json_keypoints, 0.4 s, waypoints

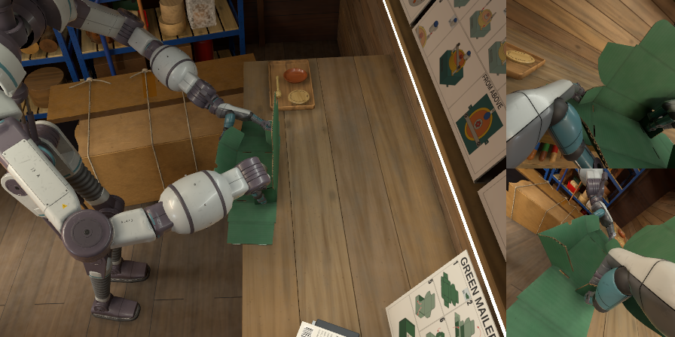R 709 -130 35, 20 1 -98, -8 100 -1, 0, tips 21 47 152, 25 63 154, 9 56 75. L 636 121 27, 26 -83 -50, -95 -30 0, 119, tips 22 32 141, 30 -148 142, 6 -148 143. Base. Camera 826 -1172 1278, -9 68 -73, 100 8 -5
{"right": {"points": [685.2, -130.8, 152.8, 710.1, -139.8, 35.3, 708.4, -119.9, 35.1], "thumb": [21.2, 46.6, 152.5], "index": [25.3, 62.6, 154.2], "middle": [8.7, 56.1, 74.9]}, "left": {"points": [605.3, 220.3, 86.1, 570.0, 100.2, 26.4, 702.7, 141.5, 26.7], "thumb": [21.9, 31.8, 141.4], "index": [30.2, -147.8, 141.8], "middle": [5.7, -148.4, 143.2]}, "base": [0.0, 0.0, 0.000]}

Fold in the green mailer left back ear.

{"right": {"points": [689.7, -132.7, 128.3, 711.7, -141.8, 10.2, 710.0, -121.9, 10.1], "thumb": [25.8, 79.3, 138.0], "index": [32.0, 31.8, 137.9], "middle": [8.6, 55.1, 78.5]}, "left": {"points": [646.6, 201.2, 88.7, 606.9, 82.4, 29.1, 741.1, 118.8, 29.5], "thumb": [22.0, 31.6, 141.6], "index": [30.2, -146.9, 141.8]}}
